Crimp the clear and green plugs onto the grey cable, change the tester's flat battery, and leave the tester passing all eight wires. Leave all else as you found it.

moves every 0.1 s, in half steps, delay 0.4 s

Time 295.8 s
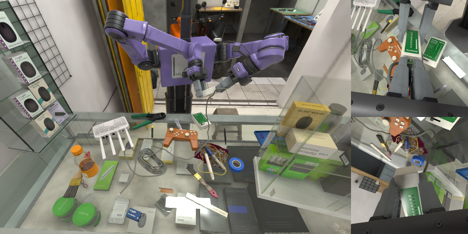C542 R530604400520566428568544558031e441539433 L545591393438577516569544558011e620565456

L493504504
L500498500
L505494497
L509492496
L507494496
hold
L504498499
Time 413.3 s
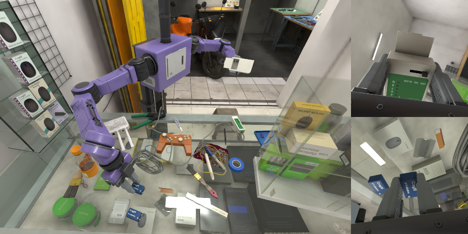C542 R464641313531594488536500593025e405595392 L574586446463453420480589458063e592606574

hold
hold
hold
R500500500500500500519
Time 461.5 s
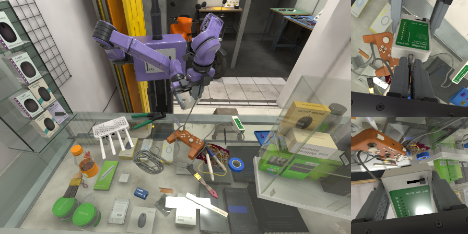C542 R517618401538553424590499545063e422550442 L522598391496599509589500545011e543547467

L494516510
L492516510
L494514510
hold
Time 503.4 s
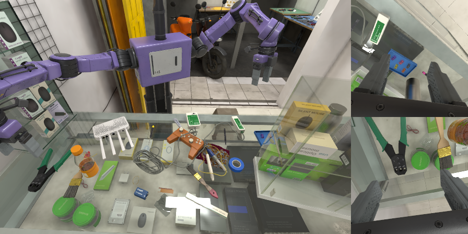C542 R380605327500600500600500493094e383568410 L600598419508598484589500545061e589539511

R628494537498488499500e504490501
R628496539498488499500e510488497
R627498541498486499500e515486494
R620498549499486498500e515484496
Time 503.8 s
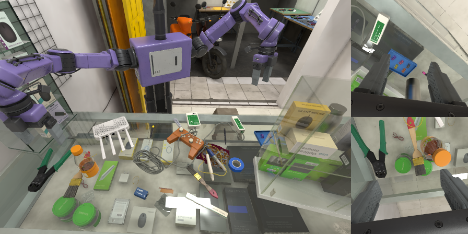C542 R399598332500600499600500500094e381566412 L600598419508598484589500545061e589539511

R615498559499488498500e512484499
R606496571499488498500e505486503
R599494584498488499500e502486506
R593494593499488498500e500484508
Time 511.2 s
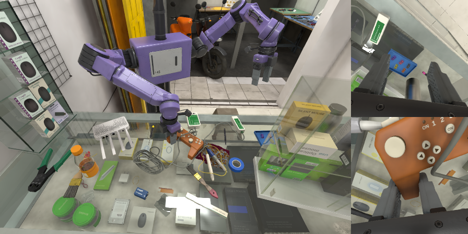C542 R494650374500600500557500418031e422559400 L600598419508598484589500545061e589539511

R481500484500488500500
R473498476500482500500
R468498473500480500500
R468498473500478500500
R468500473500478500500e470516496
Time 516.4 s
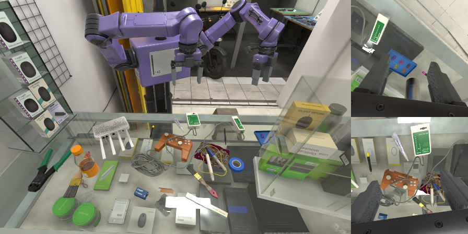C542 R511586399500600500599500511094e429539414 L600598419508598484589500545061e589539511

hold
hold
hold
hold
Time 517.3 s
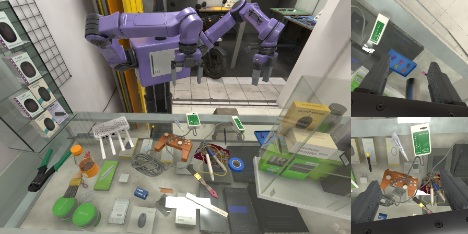C542 R511586399500600500599500511094e429539414 L600598419508598484589500545061e589539511

done
